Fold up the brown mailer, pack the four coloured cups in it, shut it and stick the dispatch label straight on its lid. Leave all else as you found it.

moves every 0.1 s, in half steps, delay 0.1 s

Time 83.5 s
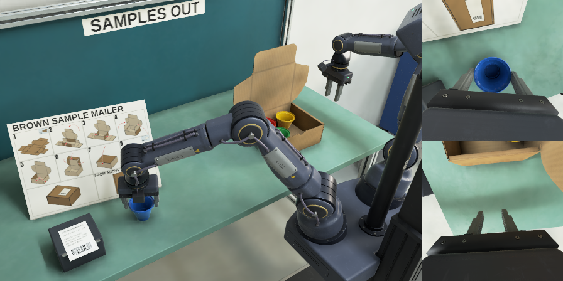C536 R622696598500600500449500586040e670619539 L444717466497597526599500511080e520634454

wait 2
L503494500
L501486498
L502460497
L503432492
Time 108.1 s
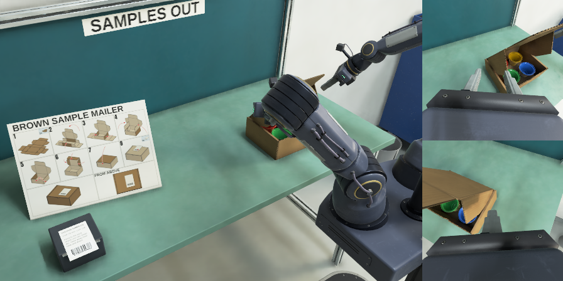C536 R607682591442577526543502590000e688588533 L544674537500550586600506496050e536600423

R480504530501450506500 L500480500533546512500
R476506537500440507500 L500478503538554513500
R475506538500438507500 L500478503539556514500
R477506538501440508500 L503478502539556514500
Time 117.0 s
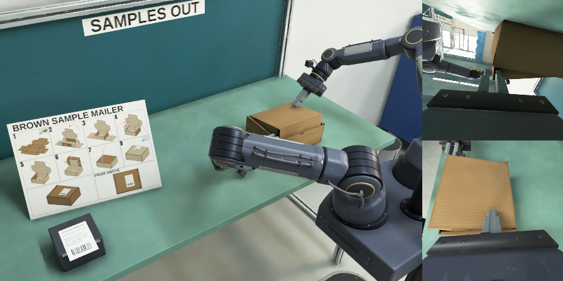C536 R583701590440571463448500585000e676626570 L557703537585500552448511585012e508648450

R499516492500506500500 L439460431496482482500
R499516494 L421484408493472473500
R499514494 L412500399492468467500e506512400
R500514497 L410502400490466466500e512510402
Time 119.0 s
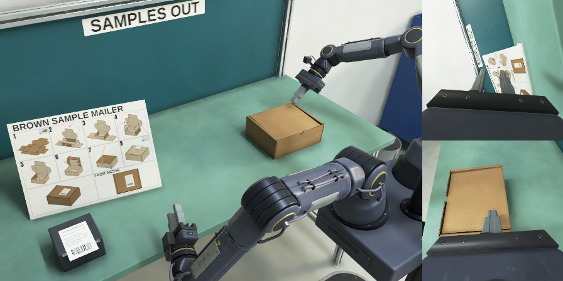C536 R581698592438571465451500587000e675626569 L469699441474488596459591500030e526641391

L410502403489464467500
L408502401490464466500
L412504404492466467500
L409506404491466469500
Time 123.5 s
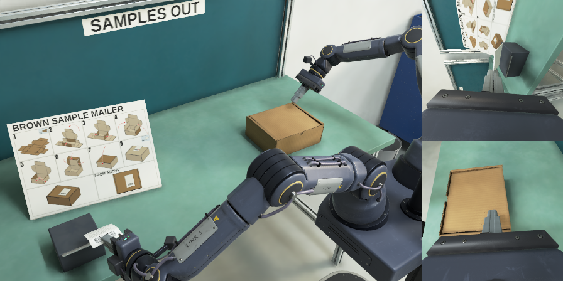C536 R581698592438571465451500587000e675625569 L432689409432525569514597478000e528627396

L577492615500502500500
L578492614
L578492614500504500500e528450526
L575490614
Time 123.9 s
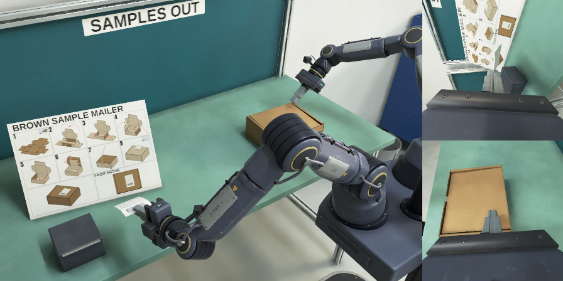C536 R581698592438571465451500587000e675625569 L450687436433525569514597478000e535611403

L577490612
L577492612
L578492614
L578490614
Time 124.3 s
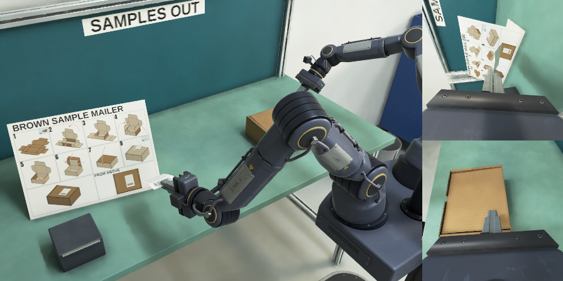C536 R581698592438571465451500587000e675625569 L465686459433526570514597478000e540602409

L580490615
L579492609
L583494607502502501500
L589494602e484504528
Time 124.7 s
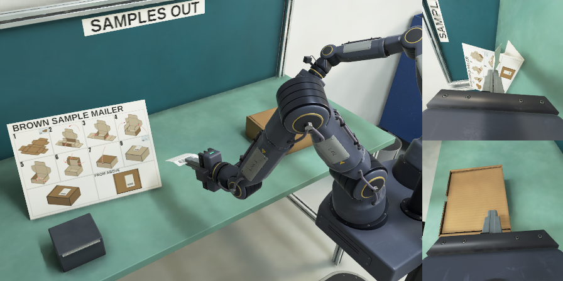C536 R581698592438571465451500587000e675625569 L482684483434525570513597478000e541598416

L593496597e478508531
L599496594e468514544
L600498590500502500500e457522555
L604500588e448532571
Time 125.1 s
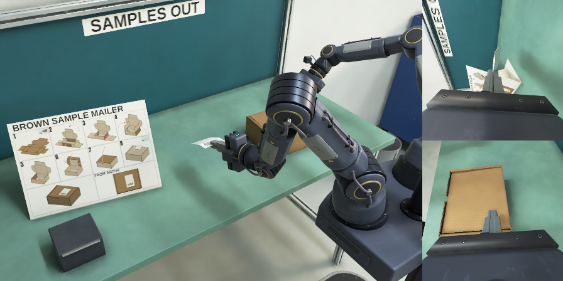C536 R581698592438571465451500587000e675625569 L502683503434525571513597478000e537599424

L603498587e447540590
L604498588e451548612
L603500587e463552629
L604500588e478552642
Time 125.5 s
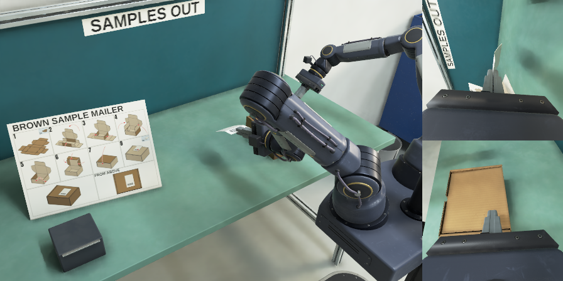C536 R581698592438571465451500587000e675625569 L523683522435525571513597478000e527607442

L603498587e499552645
L604498588e517550646
L604498588500502500500e537546636
L604498588e557534626
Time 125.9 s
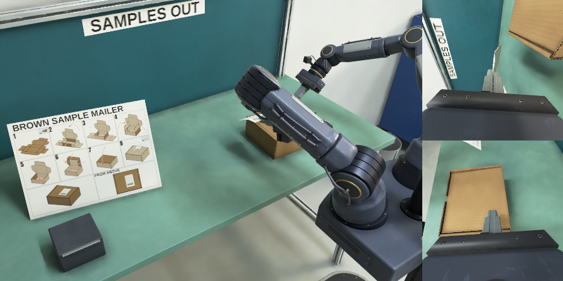C536 R581698592438571465451500587000e675625569 L542684538435525571513597478000e526618472

L603500587e583512614
L607502588e604494605
L602504581e607494588
L595512569e602502574
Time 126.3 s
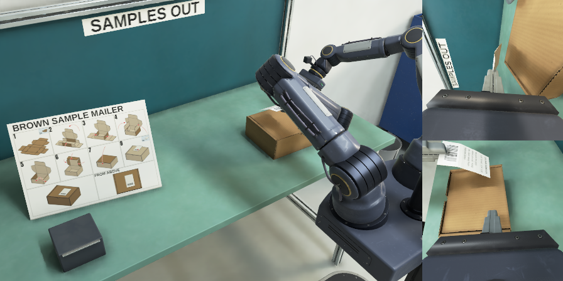C536 R581698592438571465451500587000e675625569 L566684559435525572513597478000e542621496

L578520549
L546514526
L519506509
hold
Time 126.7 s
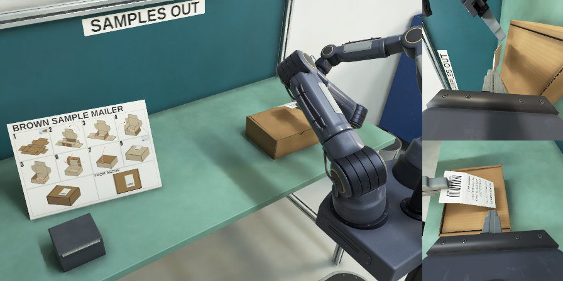C536 R581698592438571465451500587000e675625569 L579687568435525572513597478000e559623509

hold
hold
hold
L498498496
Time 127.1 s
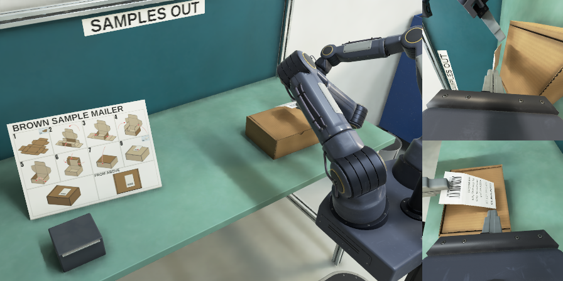C536 R581698592438571465451500587000e675625569 L580687568435525572513597478000e559623509

L496498495
hold
hold
hold
R500498497 L501516496
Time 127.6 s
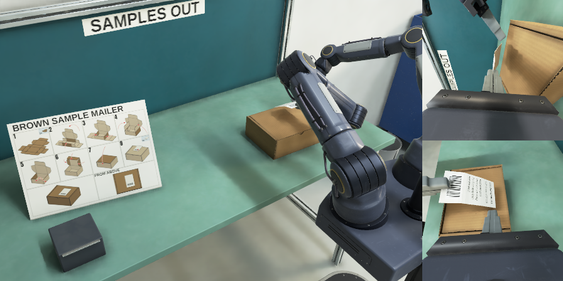C536 R581698592438571465451500587000e675625569 L579687568435525572513597478000e559623509

R498498496 L501534496
R497498498 L501540498
R492498494 L500536497
R473504483 L504534491
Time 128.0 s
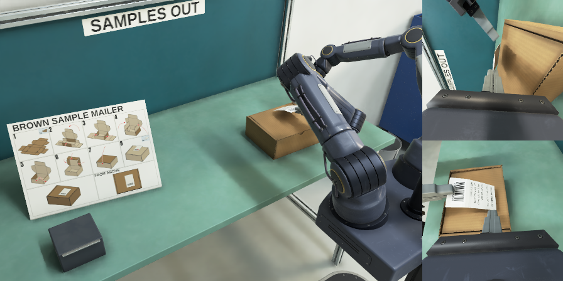C536 R581698592438571465451500587000e675625569 L579692567435525572513597478000e560627511

R452510470 L506536485
R446518466 L508538486e527516517
R452520470 L504536488e524512515
R466526478 L503520492
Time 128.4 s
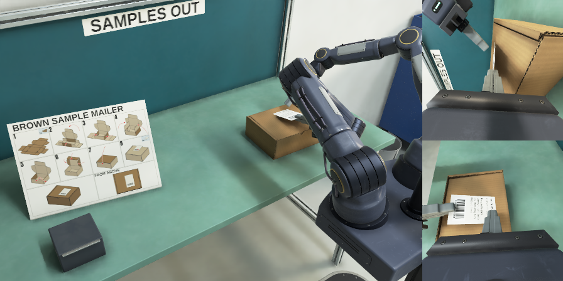C536 R573700588438571465451500587000e670627570 L580701566435525572513597478000e563631514

R479526485
R490518490 L500500497
hold
hold
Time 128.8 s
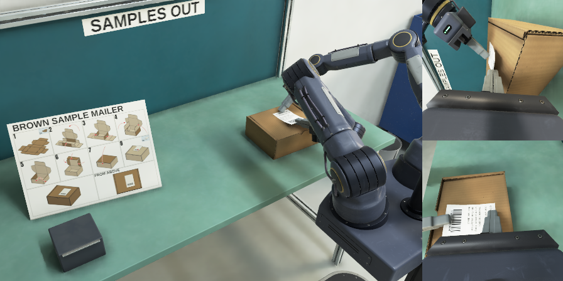C536 R568705585438570465451500587000e666629570 L581703565435525572513597478000e565632515

hold
L500496497500500500514
L500494497500500500513
L500492497
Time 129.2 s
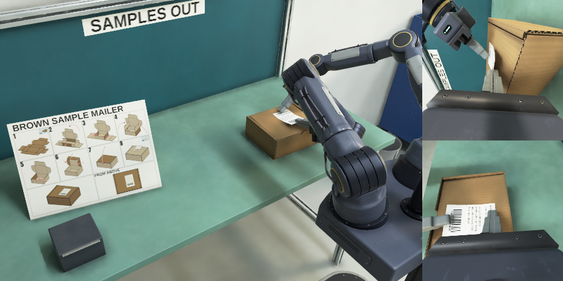C536 R568705585438570465451500587000e666629570 L581703565435525572513597478000e565632515

L500490497
hold
L504494495
L513494475e524482500
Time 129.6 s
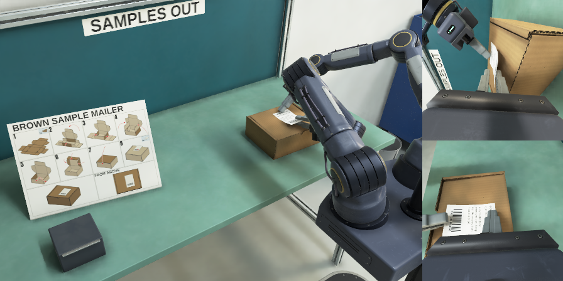C536 R568705585438570465451500587000e666629570 L581702565435525572513597478013e565631515

L526492454e550468502
R500504497 L536498437e571466505
L537510435e579478508
L528536448e581502514
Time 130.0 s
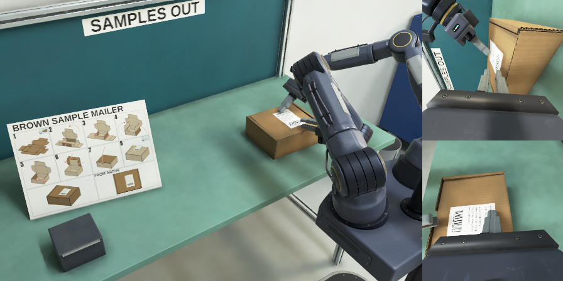C536 R568705585438570465451500587000e666629570 L585701557435525572513597478013e574626515

L514556471e579520518
L499550494e558518512
R500504493 L492530511e526508504
R514504471
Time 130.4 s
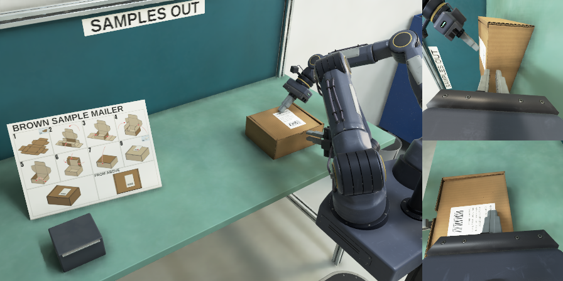C536 R568705585438570465451500587000e666629570 L589710551435525572512597478013e589628518

R528506444 L496502502
R542506425
R547506415
R546506417500498497500
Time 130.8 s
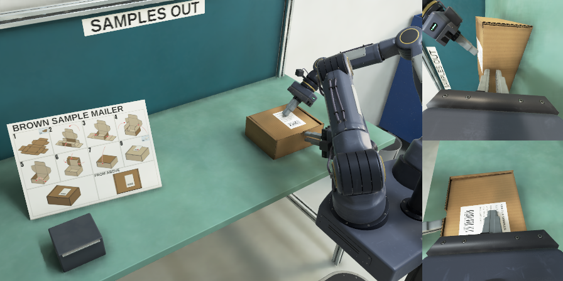C536 R572705576437570466452499588000e671625569 L588712552435525572513597478013e590628518

R538504427
R518494461
R494484498
R460478538
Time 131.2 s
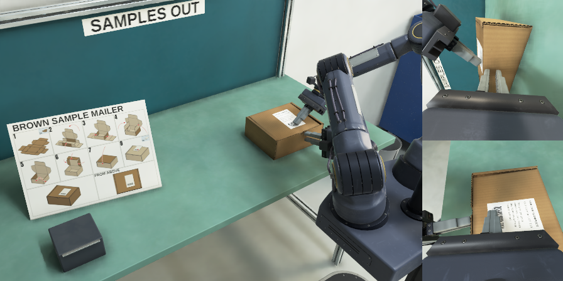C536 R579706564438571466451500587000e678619566 L588712552435525572513597478013e590628518

R434482563
R420492573
R427504566
R453512545
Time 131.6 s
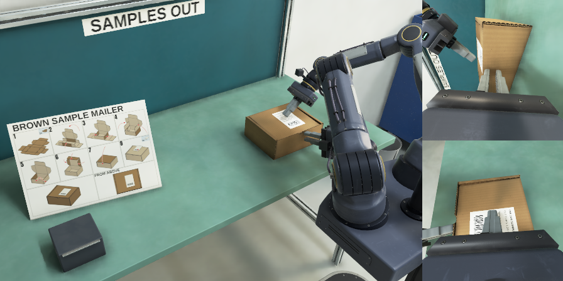C536 R568702575439571465451500587000e668624568 L588712552435525572513597478013e590628518

R483516517
R511512478
R529506450
R542506425e537464490
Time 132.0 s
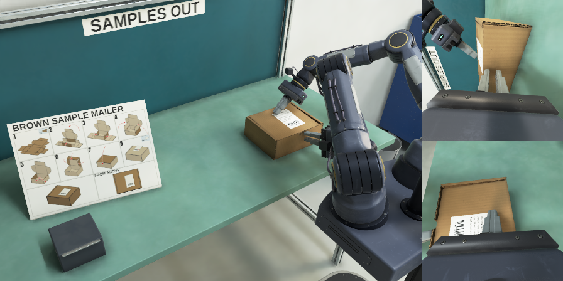C536 R563705580438571465451500587000e663629569 L588712552435525572513597478013e590628518

R546506417e537462487
R544506419e534468487
R542504429 L497500500
R524494460
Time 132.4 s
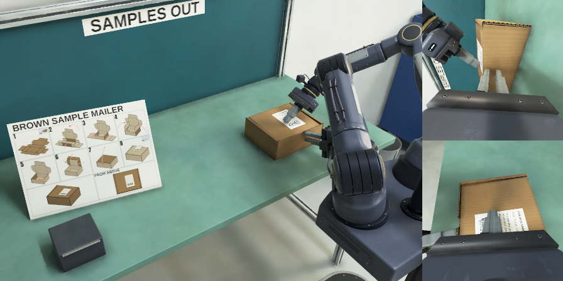C536 R571705565438571467452499588000e671621567 L588712552435525572513597478013e590628518

R506484502
R495478561
R497482599
R499492618
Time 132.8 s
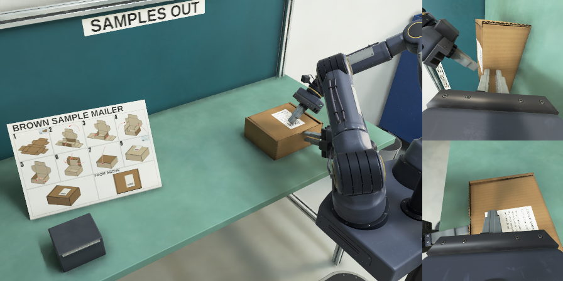C536 R574703565438571465451500587000e673619566 L588712552435525572513597478013e590628518

R500502609
R498512568
R498518523
R509514477
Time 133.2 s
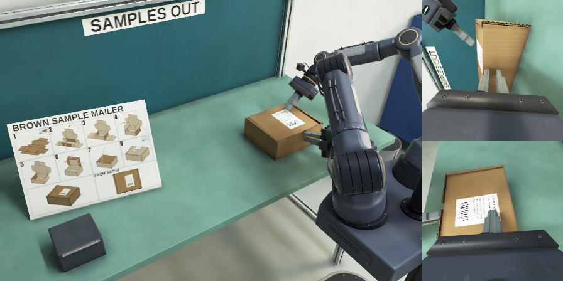C536 R574703587439571465451500587000e670628570 L588712552435525572513597478013e590628518

R526506447
R540506425
R544506419
R546506417
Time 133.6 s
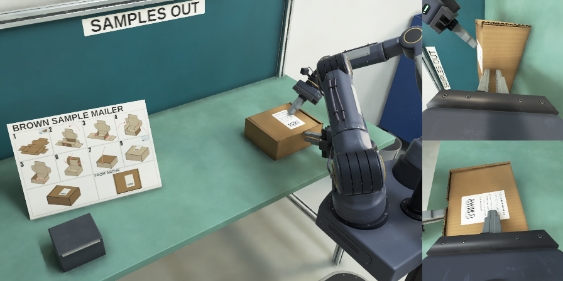C536 R578705580438571466451499587000e675624569 L588712552435525572513597478013e590628518

R538506427
R525504452
hold
R500502493
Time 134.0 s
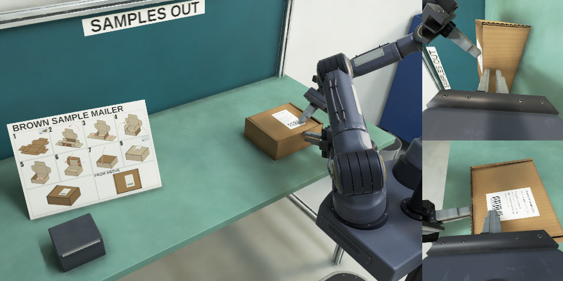C536 R586706566438571466451499587000e683619566 L588712552435525572513597478013e590628518

hold
R501498496 L496494495500500500540
R501482498 L487468473500500500540e503462482
R506462502500500500540 L472440450500500500540e499428464
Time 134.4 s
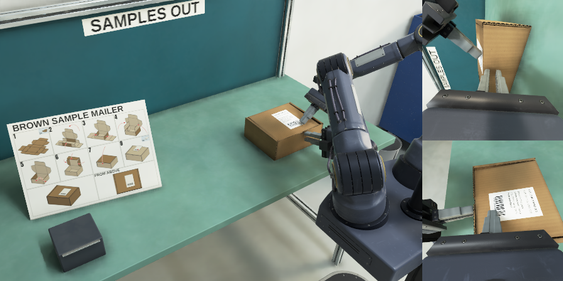C536 R586706566439571465451500587000e683619566 L588711552435525572513597478013e590628518

R517442507500500500540 L436432446500500500540
R528434516500500500540 L399440456500498500540
R534432522500500500540 L377446462500498500540
R539438521500500500540 L377448462500500500529e405434426
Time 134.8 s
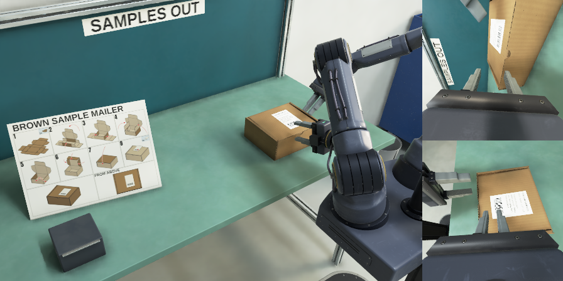C536 R590694568438571465451500587024e687613561 L572698542435525572513597478058e583613509

R542440521500500500540 L377446462e404436411
R538444520500500500534 L381448463e415438399
R530454517 L393454467e432448399
R523468512 L418464473
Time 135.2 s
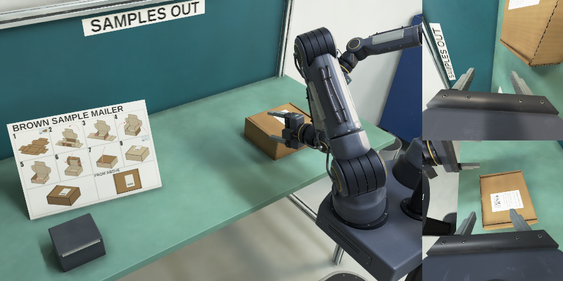C536 R598683573438571465451500587075e693606555 L550689536435525572513597477080e564599491

R515480506 L450478484
hold
hold
hold
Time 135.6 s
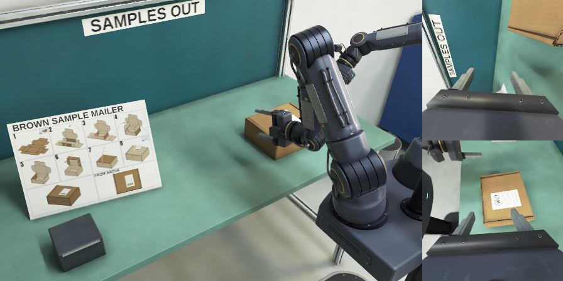C536 R601679574438571465451500587080e695605553 L538684533435525572513597477080e558594479

L501498498
hold
R498500496
hold
hold
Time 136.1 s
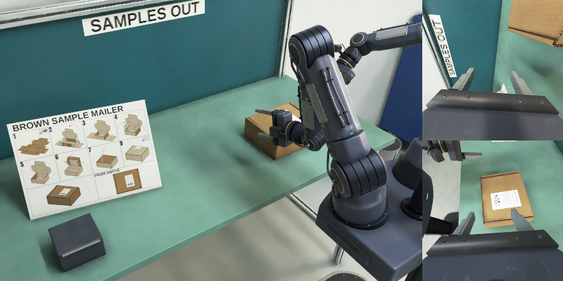C536 R601679574438571465451500587080e695605553 L538684533435525572513597477080e558594479

R500498497
hold
hold
hold
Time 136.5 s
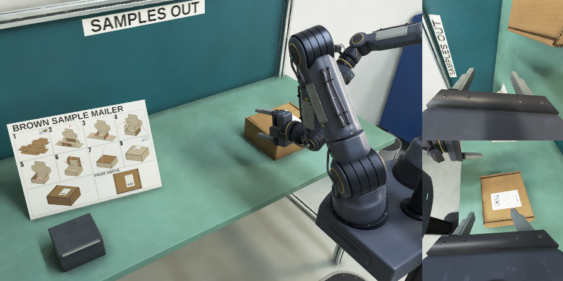C536 R601679574438571465451500587080e695605553 L538684533435525572513597477080e558594479

hold
hold
hold
hold
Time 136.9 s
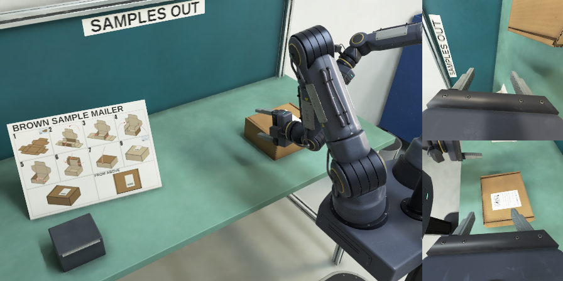C536 R601679574438571465451500587080e695605553 L538684533435525572513597477080e558594479

done
